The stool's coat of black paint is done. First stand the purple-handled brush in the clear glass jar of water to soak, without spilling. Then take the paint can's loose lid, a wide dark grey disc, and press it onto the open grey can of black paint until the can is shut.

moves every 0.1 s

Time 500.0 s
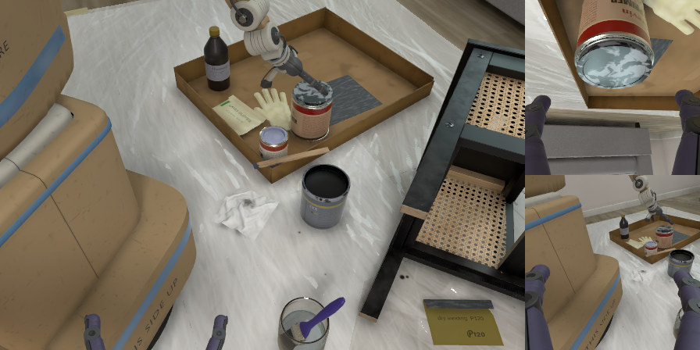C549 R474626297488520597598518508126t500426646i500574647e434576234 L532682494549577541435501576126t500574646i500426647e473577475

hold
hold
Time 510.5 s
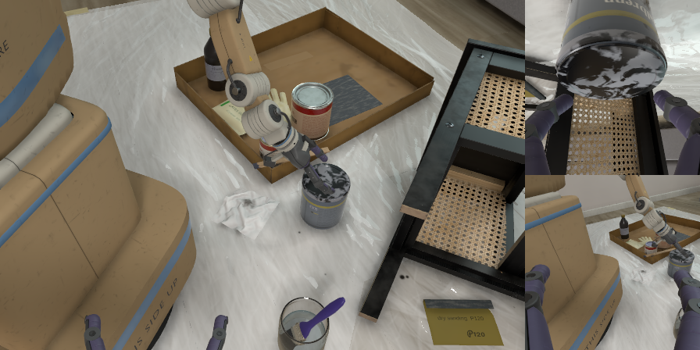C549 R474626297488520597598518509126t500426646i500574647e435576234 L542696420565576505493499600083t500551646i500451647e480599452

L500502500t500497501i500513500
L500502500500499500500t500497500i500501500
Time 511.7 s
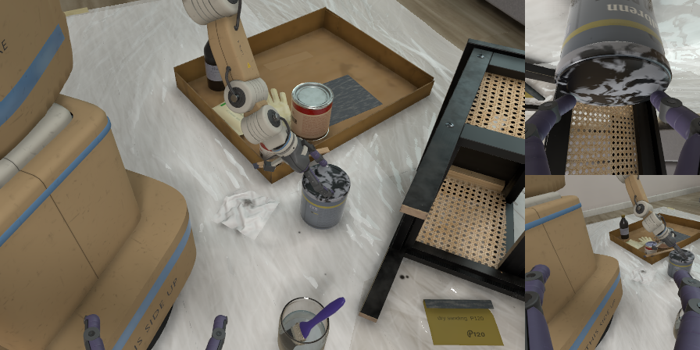C549 R474626297488520597598518509126t500426646i500574647e435576234 L542699420566575505492500600078t500548646i500454646e479602450

L499515501
L499516501
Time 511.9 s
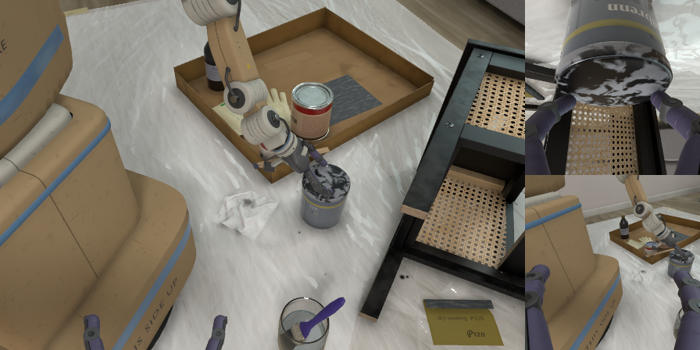C549 R474626297488520597598518509126t500426646i500574647e435576234 L542699420566575505492500600078t500548645i500454645e479602449

Li500499502
hold
hold
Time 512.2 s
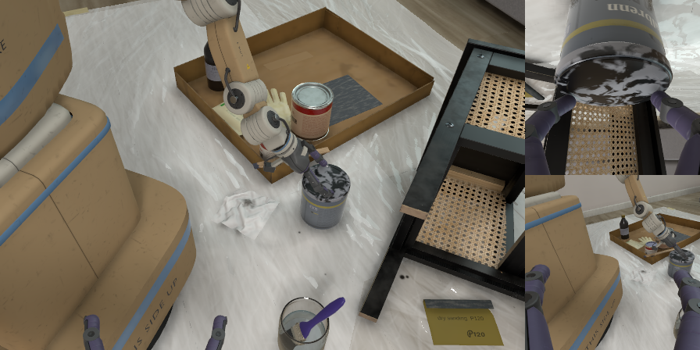C549 R474626297488520597598518509126t500426646i500574647e435576234 L542699420566575505492500600078t500548645i500454645e479603449

L499504500500500501500t500510501i500487502
L499492500500500500500t500521501i500476502e504492508
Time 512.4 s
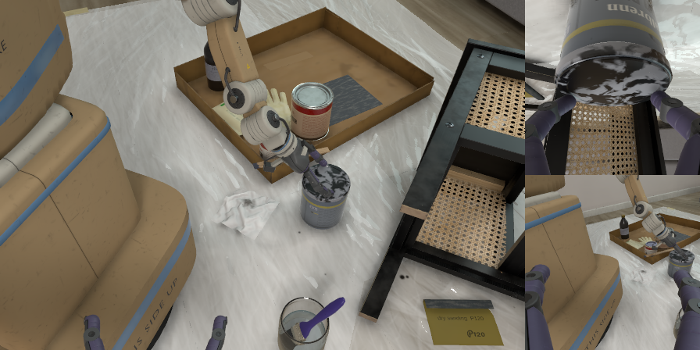C549 R474626297488520597598518509126t500426646i500574647e435576234 L542699420566575505492500600079t500549646i500454646e479602450

L498479499t500522500i500469499e505484515
L495466499t500512499i500482498e504478521
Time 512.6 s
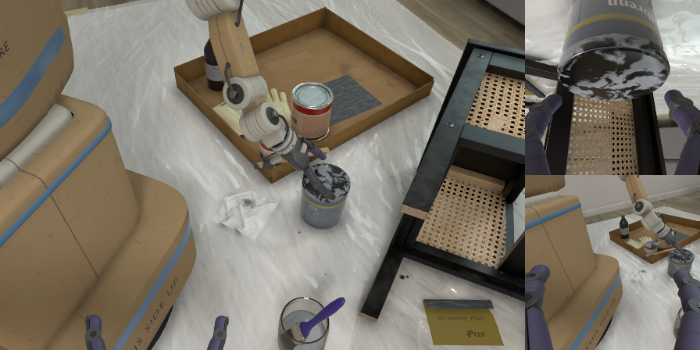C549 R475626297488520597598518509126t500426646i500574647e435576234 L541695420567574505492500600118t500567646i500432647e480599453

L486461499i500498499
L480456499i500505500
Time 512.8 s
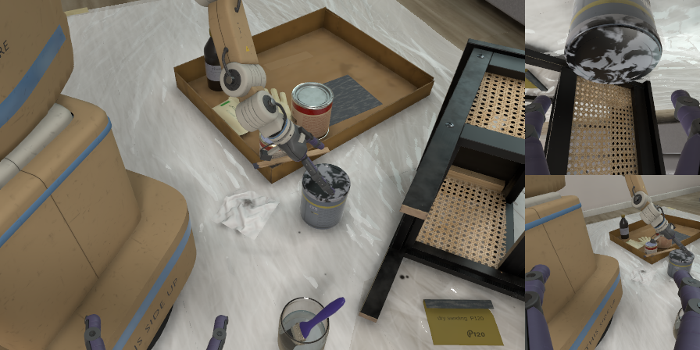C549 R474626297488520597598518509126t500426646i500574647e435576234 L539686419567574505492500600126t500570646i500427646e480594458

L478456498t500499500i500505500
L478458498t500498500
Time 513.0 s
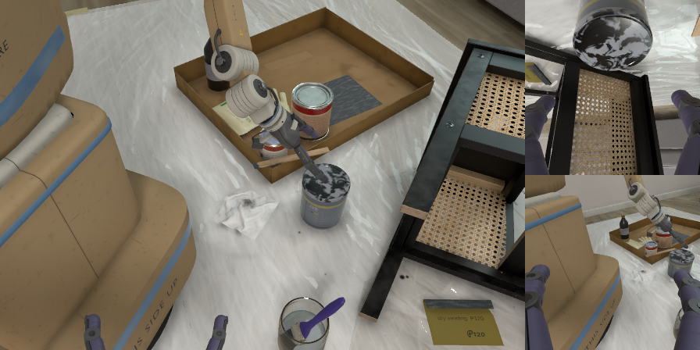C549 R474626297488520597598518509126t500426646i500574647e435576234 L534677419566575505492500600122t500570646i500431646e480589463

L482469499
L488480499
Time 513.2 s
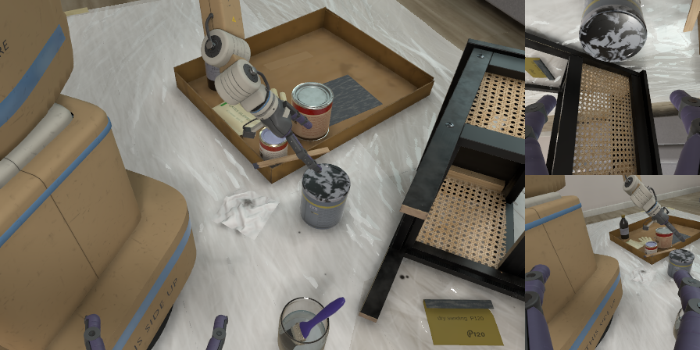C549 R474626297488520597598518509126t500426646i500574647e435576234 L530669419566575505492500600120t500569646i500432646e479585466

L495491499
L499497500
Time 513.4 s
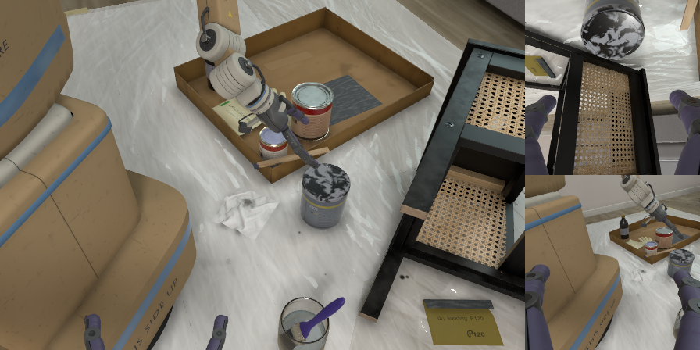C549 R474626297488520597598518509126t500426646i500574647e435576234 L529667418566575505492500600120t500568646i500432646e478584467

hold
hold
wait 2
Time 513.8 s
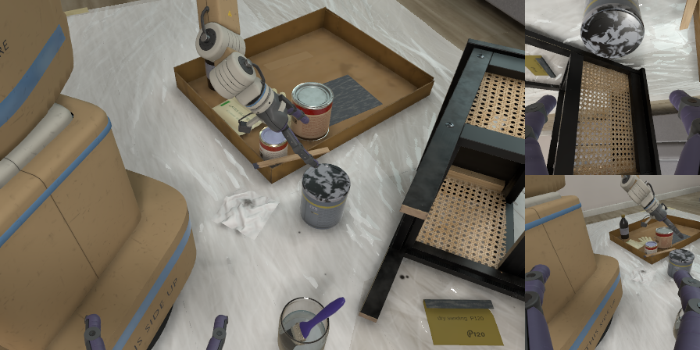C549 R474626297488520597598518509126t500426646i500574647e435576234 L529667419566575505492500600120t500568646i500432646e478584467

hold
L501502499
hold
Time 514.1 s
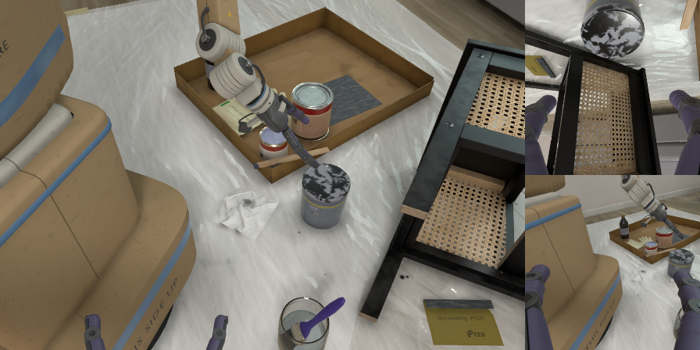C549 R474626297488520597598518509126t500426646i500574647e435576234 L529667418566575505492500600120t500568646i500432646e478584467

hold
hold
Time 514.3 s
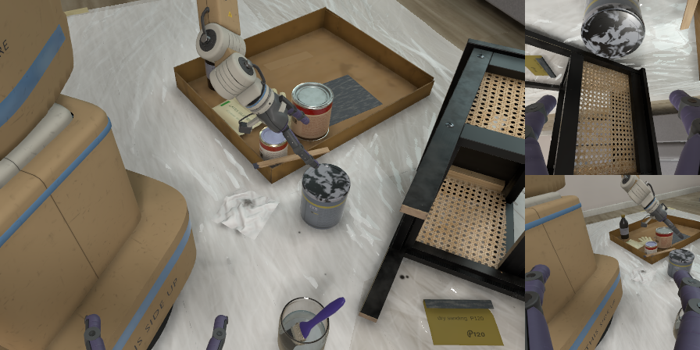C549 R474626297488520597598518509126t500426646i500574647e435576234 L529667418566575505492500600120t500568646i500432646e478584467

hold
hold
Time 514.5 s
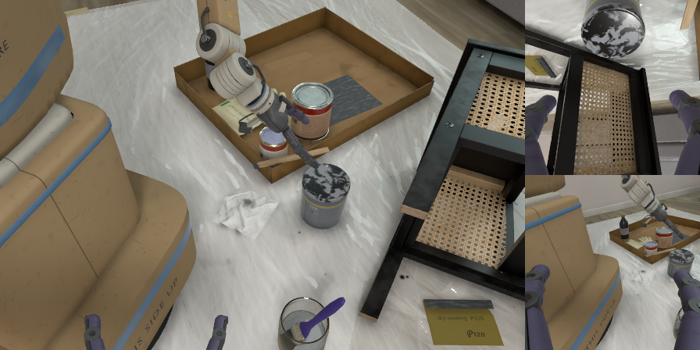C549 R474626297488520597598518509126t500426646i500574647e435576234 L529667418566575505492500600120t500568646i500432646e478584467

hold
hold
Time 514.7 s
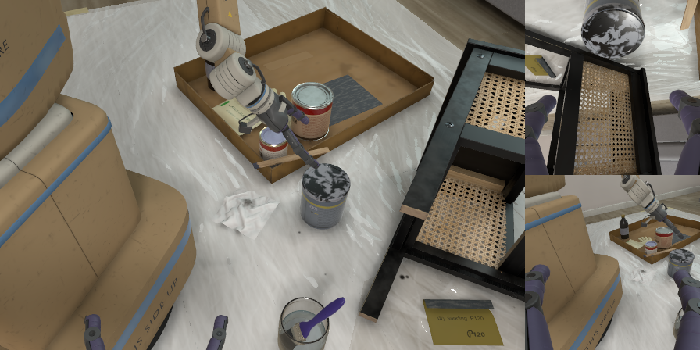C549 R474626297488520597598518509126t500426646i500574647e435576234 L529667418566575505492500600120t500568646i500432646e478584467

hold
hold
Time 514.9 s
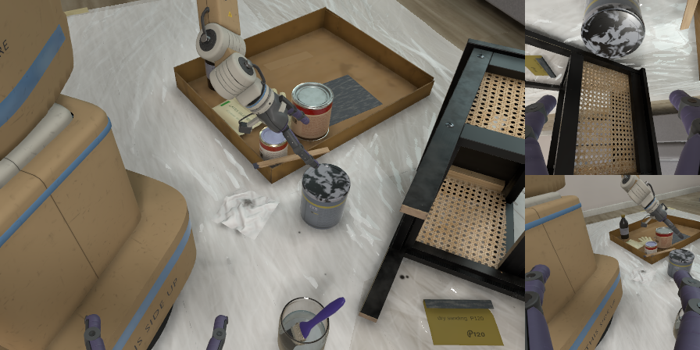C549 R474626297488520597598518509126t500426646i500574647e435576234 L529667418566575505492500600120t500568646i500432646e478584467

done
